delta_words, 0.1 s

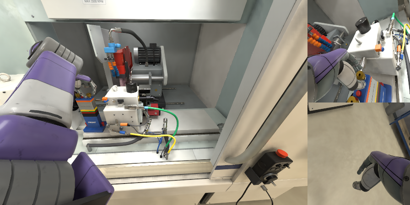R 332 819 -268, -32 88 -36, 90 39 16, 13, tips 14 27 125, 15 67 125, 6 44 74, -10 40 66. L -394 276 554, 0 100 0, -76 0 -65, 34, tips 15 -22 124, 24 -72 126, 6 -71 125, -10 -40 64. Base. Head 37 31. Camera 1458, 0 52 85, 100 0 0

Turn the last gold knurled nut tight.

Rt500501500i500500500m500500500r500500500 L ccw 4 open 1t500500500i500501499m500500500r500500500 B500500500
